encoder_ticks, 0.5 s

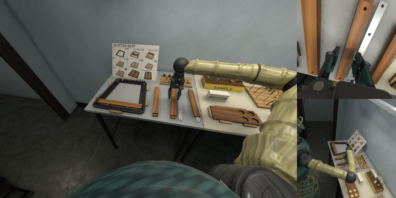R joints 107 72 71 121 93 85 -103, 605 -373 66, 1 1 -100, -48 -88 -1, 47. Torso joints 562. Base. Head -18 45. Camera 127 -27 593, 67 -22 -71, -31 -95 0
3268,2868,2857,3428,3108,3013,873,47,562,0,0,2048,1842,2560

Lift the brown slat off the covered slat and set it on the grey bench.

3268,2875,2852,3427,3102,3014,867,47,562,0,0,2048,1843,2560
